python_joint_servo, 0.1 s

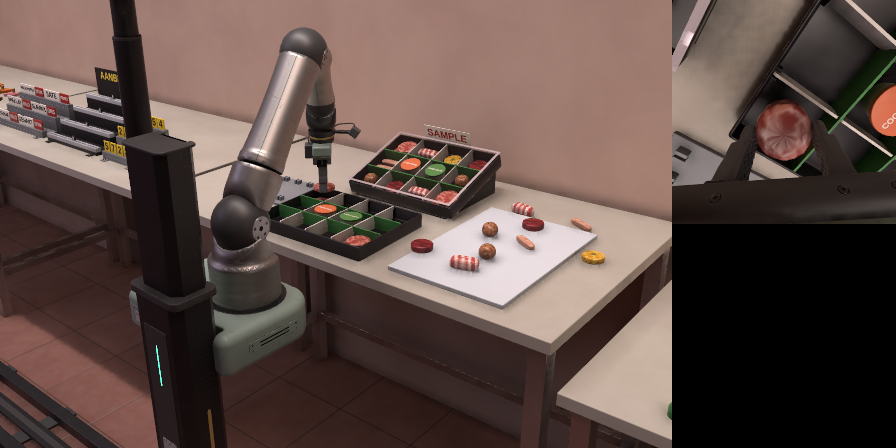R joints -8 35 27 96 -19 54 88, 522 248 64, 0 0 -100, -73 -69 0, 51. Torso joints 487. Base. Camera -831 -1109 762, 66 64 -39, 69 -72 -3
arm.servo_j([-0.133, 0.608, 0.471, 1.671, -0.327, 0.938, 1.541])
arm.gripper.move(0.051)
torso.move(0.487)
base.move(0.000, 0.000, 0.000)

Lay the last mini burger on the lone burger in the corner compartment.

arm.servo_j([-0.133, 0.611, 0.470, 1.673, -0.328, 0.933, 1.540])
